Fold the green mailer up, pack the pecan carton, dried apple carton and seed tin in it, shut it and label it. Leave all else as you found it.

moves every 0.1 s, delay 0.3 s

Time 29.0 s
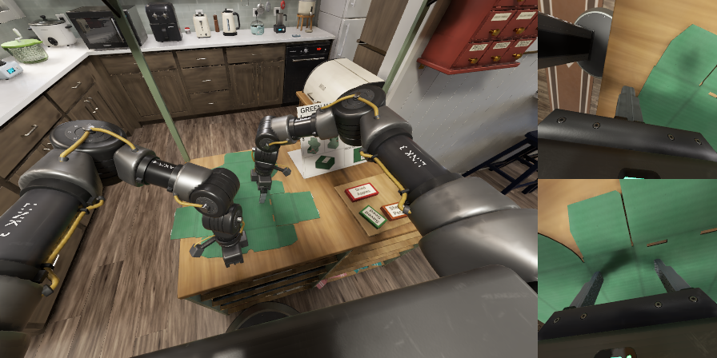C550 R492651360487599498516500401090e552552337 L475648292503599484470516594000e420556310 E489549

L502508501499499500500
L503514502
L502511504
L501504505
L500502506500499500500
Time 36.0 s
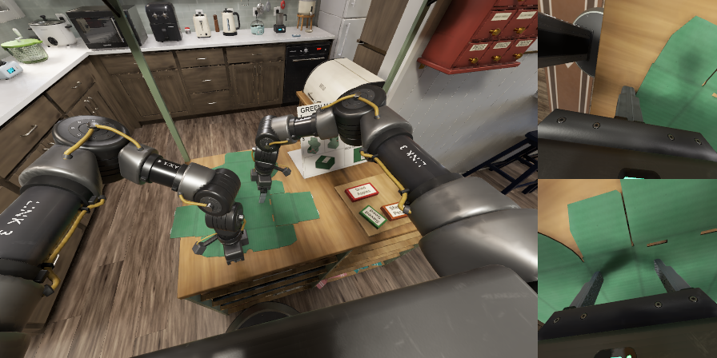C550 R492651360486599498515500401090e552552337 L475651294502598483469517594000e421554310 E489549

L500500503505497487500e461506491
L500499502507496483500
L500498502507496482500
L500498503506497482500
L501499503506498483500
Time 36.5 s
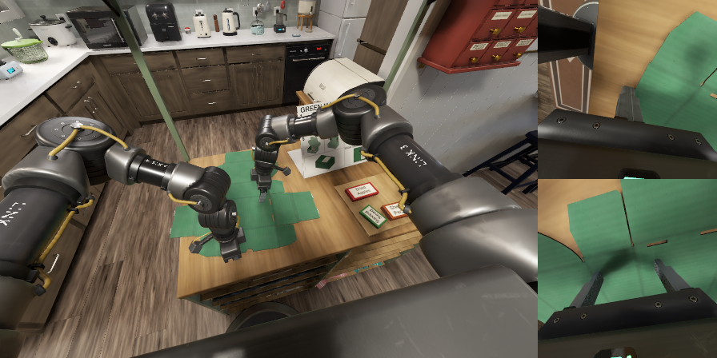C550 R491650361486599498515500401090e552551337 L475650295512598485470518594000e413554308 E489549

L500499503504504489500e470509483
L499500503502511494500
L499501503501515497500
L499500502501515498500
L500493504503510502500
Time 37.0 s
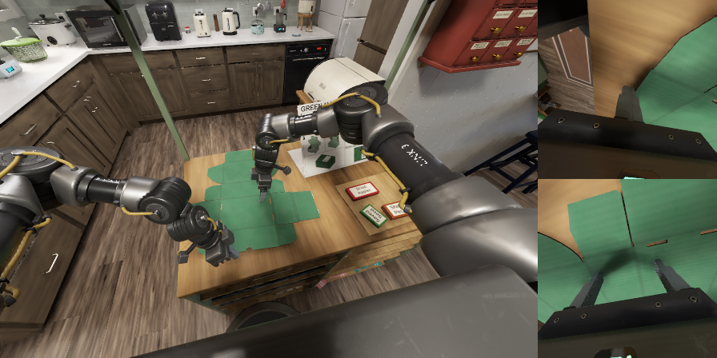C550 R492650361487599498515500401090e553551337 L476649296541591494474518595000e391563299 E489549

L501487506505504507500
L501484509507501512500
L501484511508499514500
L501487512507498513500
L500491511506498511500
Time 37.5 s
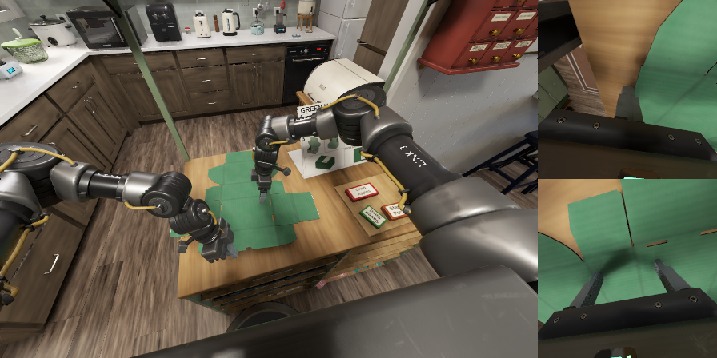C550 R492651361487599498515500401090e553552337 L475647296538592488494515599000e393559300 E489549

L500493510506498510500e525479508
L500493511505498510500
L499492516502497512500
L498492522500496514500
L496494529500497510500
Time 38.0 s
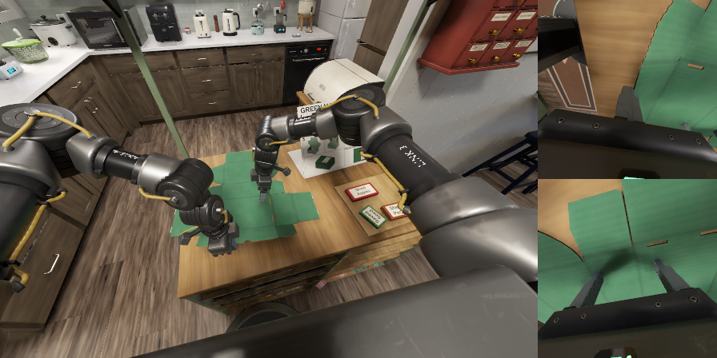C550 R492651361486599498515500401089e552552337 L474641300517599498489504599000e409545307 E489549

L496499535
L494504536
L494504533
L494506528
L495509525
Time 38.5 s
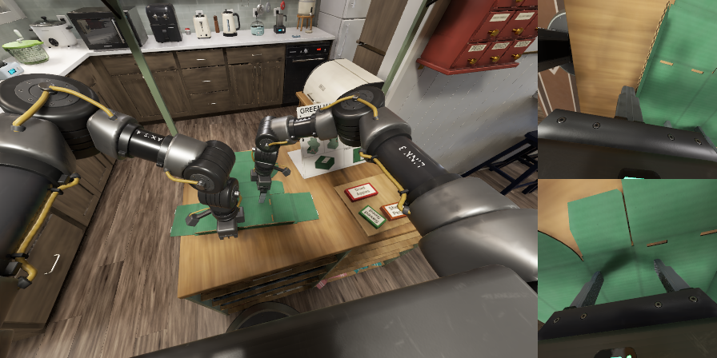C550 R491651361486599498515500401089e552552337 L472637311500600499485501599000e420537309 E489549

L496511521
L496511517
L497510514
L497509511
L498510508e507506502
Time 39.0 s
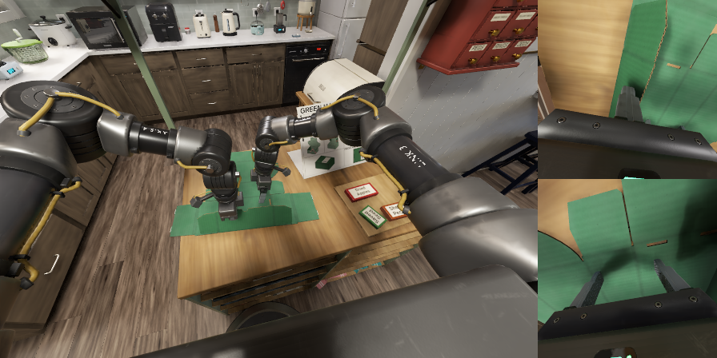C550 R491651361486599498515500401089e552552337 L470640325500600498485502599000e419540309 E489549

L498511505e505507501
hold
L499507502
L500500496
L501491489
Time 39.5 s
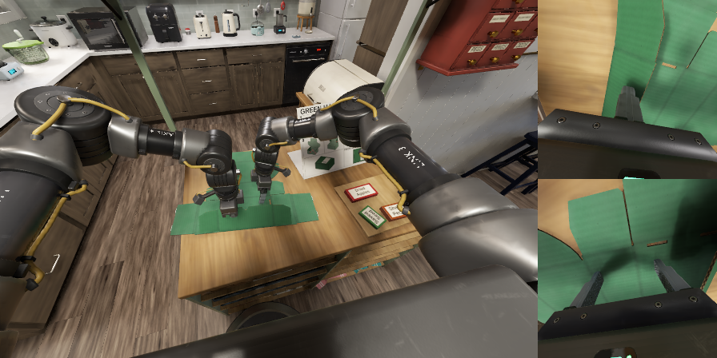C549 R491651361486599498515500401089e552552337 L470642329500600499485501599000e420541310 E489549

L503485478
L504485468
L505492460501500501500
L504502456502500501510
L497515459505500501509e500511503
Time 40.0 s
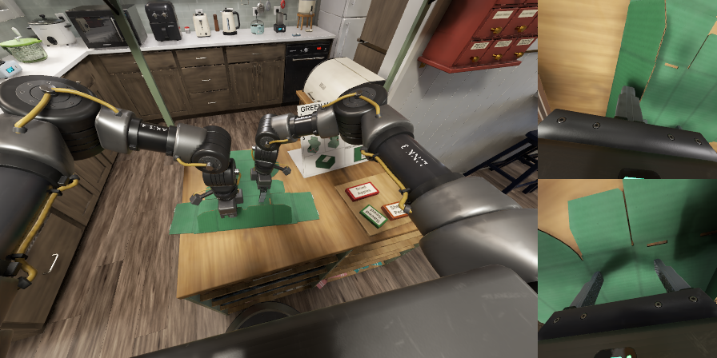C550 R491650360486599498515500401089e553551337 L470637325500600499484501599000e419537308 E489549

L488523464509500502515e501517503
L480526470510500502500e499522502
L476525474509500502500
L470518485
L469513492502500500500
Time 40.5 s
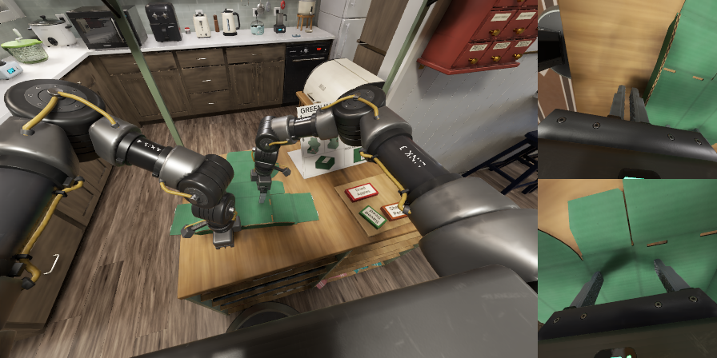C550 R491651360486599498515500401089e552552337 L469641304498600508484492598009e421540309 E489549

L479507497
L492504498
L500501500500500501500
hold
hold
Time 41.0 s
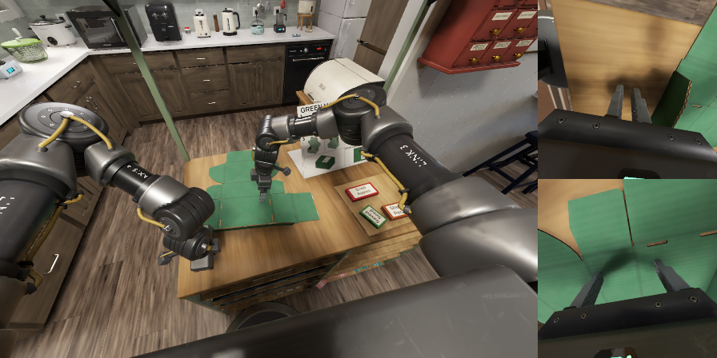C550 R492650361487599498515500401089e553552337 L455649297497599517484483597015e414548308 E489549

L497501502500502500500
L493501507500504500505
L485502514
L479503519500501500519
L479503520
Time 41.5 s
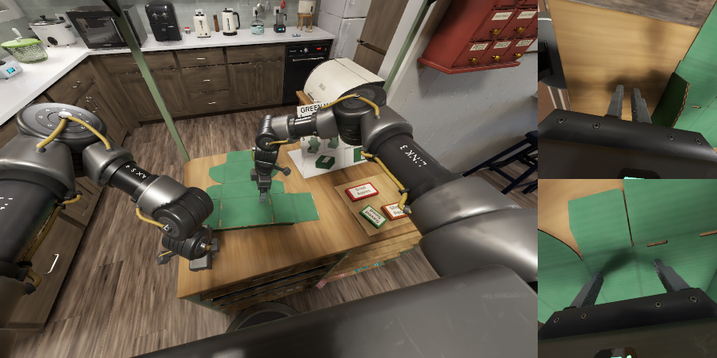C550 R491650361486599498515500401089e552552337 L454649298497598517486483597015e413548308 E489549

L485501519500500500521e474498489
L493499518e487495494
L500498517499500500512e496497498
L507496517496499500500e500499500
L513494517493499499500e508497503
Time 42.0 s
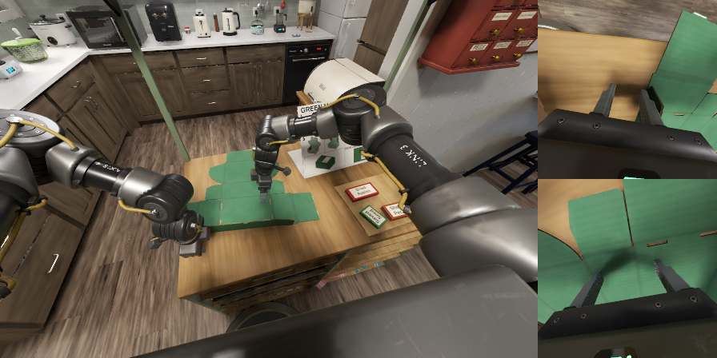C550 R492651361487599498515500401089e553552337 L445650307498598517488483598048e398547303 E489549

L520493515490500499500
L524491513489501499495
L523490511492500499500
L520492507495500499489
L519496505497500500500
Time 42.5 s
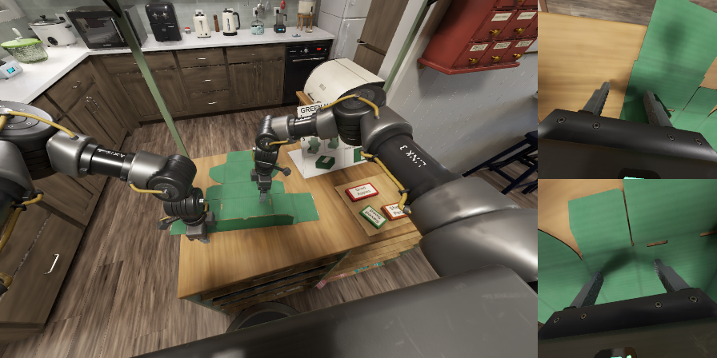C550 R492651361487599498515500401089e553552337 L449647316498600507488492599060e401544304 E489549

L519499503499500500485
L519501500501500500500
L518501497502500500490
L516502492502500500482
L513502490502500500500
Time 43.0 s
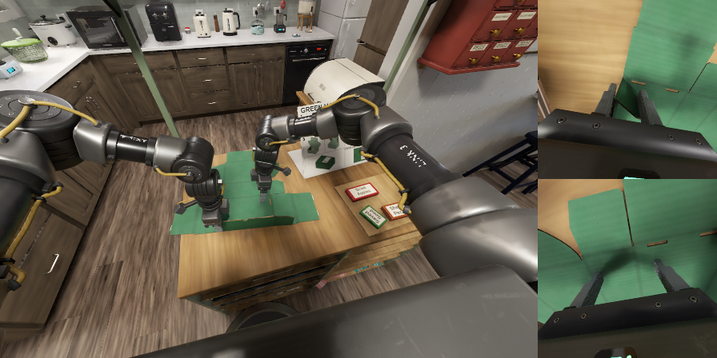C550 R492651361486599498515500401089e553552337 L460643320499600498488502599031e410542307 E489549

L508501493
hold
L502501498
L501501498500500500495
hold
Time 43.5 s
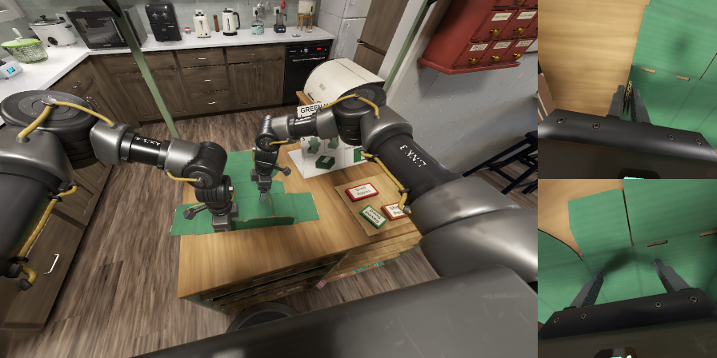C550 R492651360486599498516500401089e552552337 L467643318499600502488498599013e416543308 E489549

L501501497499501500520
hold
L501497498498501500539
L500485502
L498472508499501500524e496477496
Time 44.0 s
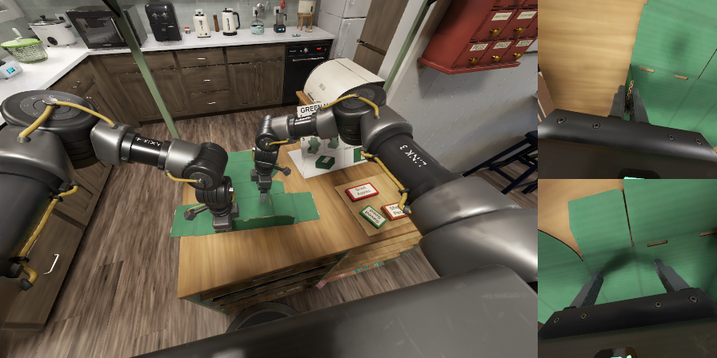C550 R492651360487599498517500401089e552552337 L467643318499600503487497599010e416543308 E489549

L497460510
L493457510499501501494
L479471517499502503500
L464490525498503506492
L455503528498504507500
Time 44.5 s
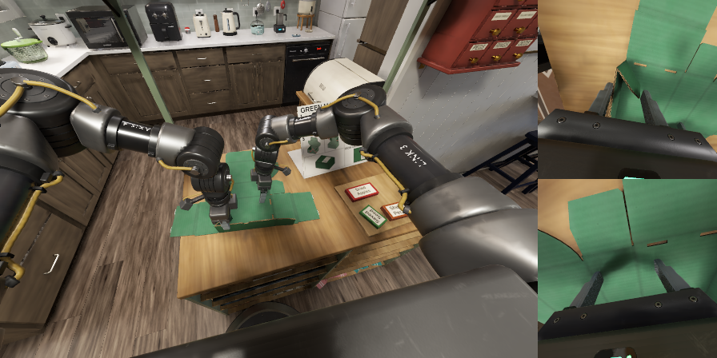C550 R492651360486599498516500401089e552552337 L466631320499600502488498599049e415533307 E489549

L453507529498504507494
L454508529498504507500e498505501
L456510530498505506497e505508504
L465518533499504505500e514517509
L473527535500502504500
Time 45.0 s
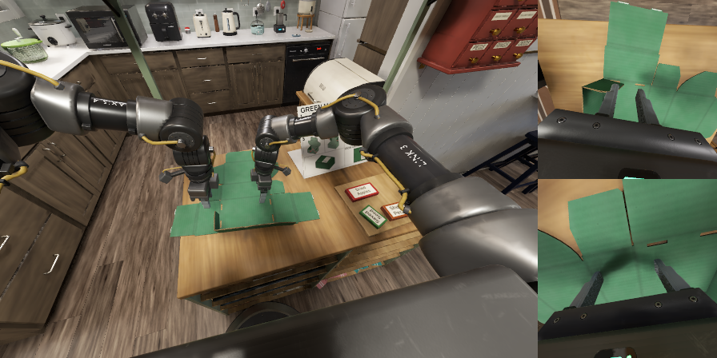C550 R492651360486599498516500401090e552552337 L448625333490600499494500600031e408527303 E489549

L484534535500501503500
L492538533
L497539523e529548513
L499534511e521543509
L500522502
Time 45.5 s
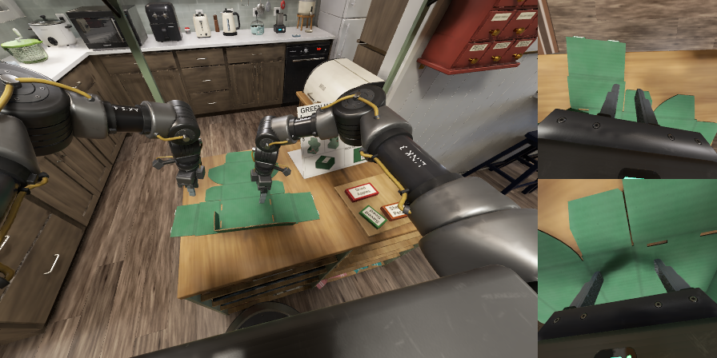C550 R492651360487599498516500401090e552552337 L432633349483598497499503600028e412535306 E489549

hold
L501502498
hold
hold
hold
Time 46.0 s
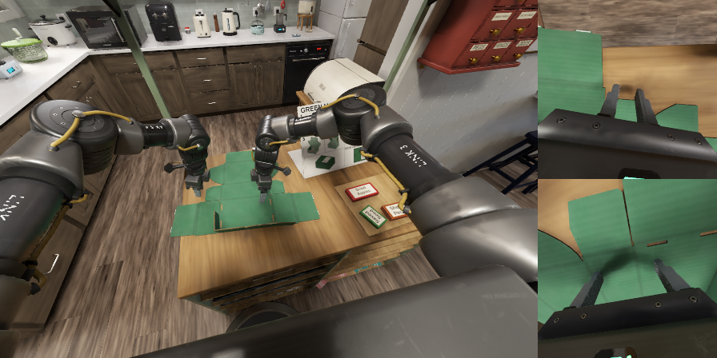C550 R492651360487599498516500401090e553552337 L430648358482598497500503600028e418547309 E489549

L500503497
L500503498
L500503498
hold
hold
hold
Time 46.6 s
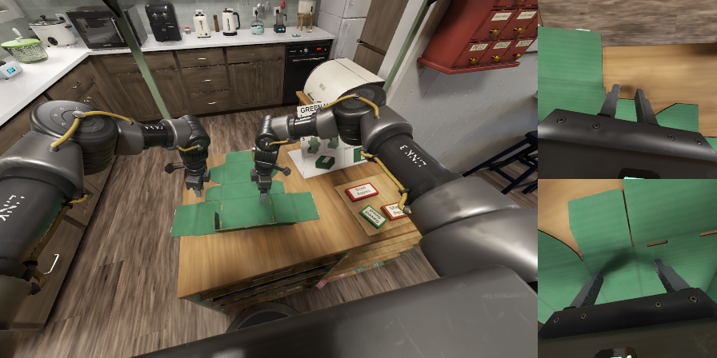C550 R492651360486599498516500401090e552552337 L430648358482598498500502600028e418547309 E489549

L498502495
L498502494500498499500
L500508495
L503513496
L505511498
L505505499
L505503498
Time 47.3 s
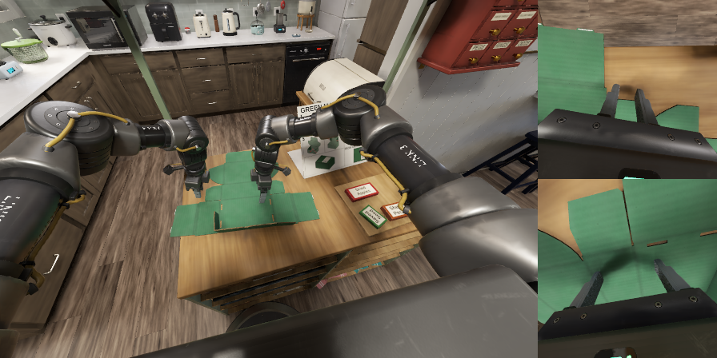C550 R492651360486599498516500401090e552552337 L430649357483599498498502600028e416548309 E489549

L504503498
L503501499504501500500
L502500499509502500500
L502499499511503500500
L502498500511503500500
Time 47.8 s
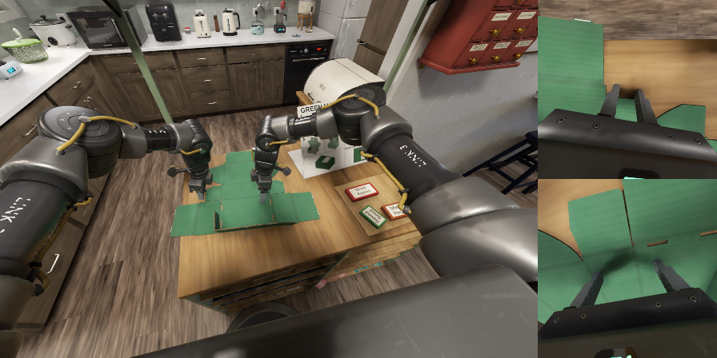C550 R492651360487599498516500401090e552552337 L432651357483598498498502600028e418550310 E489549

L503498500511502500500
L503498500511501499500
L504500499508496499500
L505501498504490500500
L504501498502487500500
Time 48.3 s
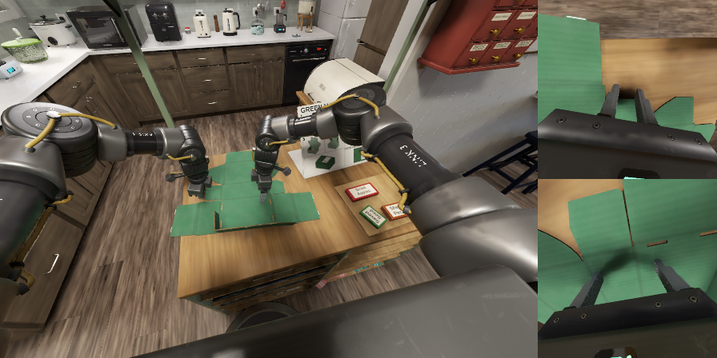C550 R492651360487599498516500401090e553552337 L433650358482597517502483598028e409547307 E489549

L503500498502487499500
L503497499499492497500
L505493500496497495500
L508490500494499491500
L510489501493501489500
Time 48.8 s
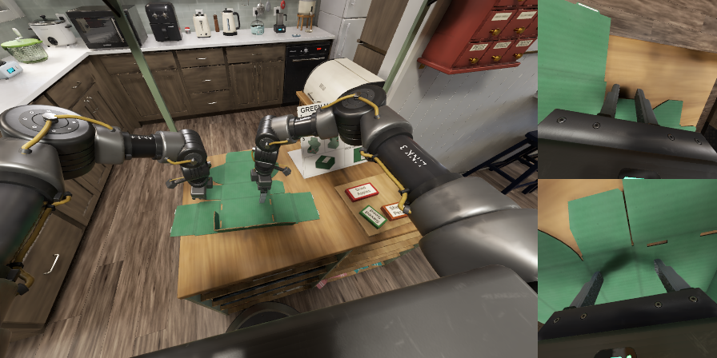C550 R492651360487599498516500401090e552552337 L433649357478595523486473595028e409548307 E489549

L512490501492503488500
L514490501491503488500
L517493501490504492500
L519494500490504496500
L523495500e537502510
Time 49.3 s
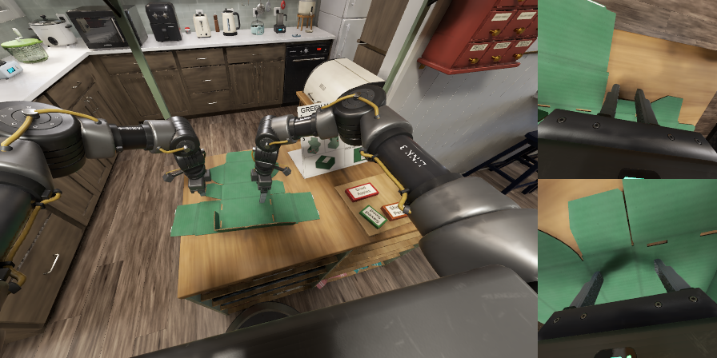C550 R492651360487599498516500401090e553552337 L436644358492599512482486597028e406546306 E489549

L525495501497501499500
L525498501499500500500
L523502502
L522508501
L520512500
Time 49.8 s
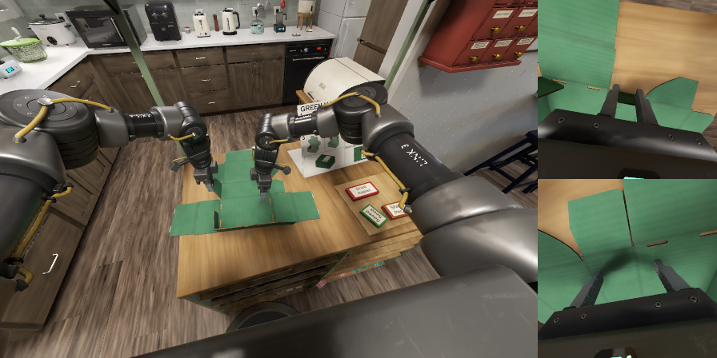C550 R491649360486599498516500401090e552551337 L445638358500600500487500599028e414542308 E489549

L517516499
L514518499
L509519499
L506517499
L503513498
